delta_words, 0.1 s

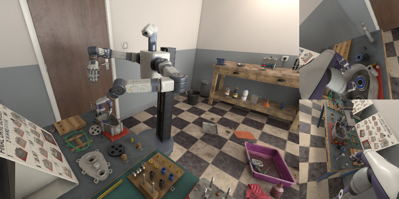R -405 307 1062, 0 100 0, 16 0 -99, 96, tips 15 -12 123, 21 106 124, 4 106 125, -13 107 122, -28 104 102. L -271 435 761, -8 100 3, 96 8 -25, 20, tips 15 -22 124, 15 -71 125, 7 -44 74, -10 -40 66, -21 -39 59. Base. Camera 1379, 0 41 91, 100 -1 0

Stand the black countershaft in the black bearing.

R right 0t500500500i500500500r500500500l500500500 L left 27 up 6 away 36 tipnear 1 tipright 2 close 4t500498500i500502500m500500500r500500500l500500500 B500500500
